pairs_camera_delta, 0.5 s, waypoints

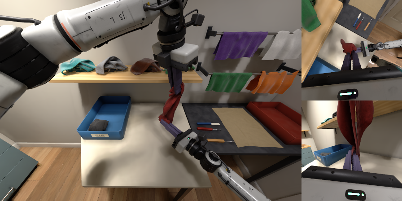R 71 117 556, -63 -47 61, 75 -17 64, 4. L 97 -43 389, 24 63 74, 61 49 -62, 6. Base. Head 0 38. Camera 577, 0 -79 -61

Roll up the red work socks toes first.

R: position x=+0 y=+0 z=+0 rotation rx=-31.8 ry=-23.9 rz=+30.7 grip=-1 | L: position x=-1 y=+10 z=+10 rotation rx=-1.1 ry=-0.7 rz=+1.2 grip=-2
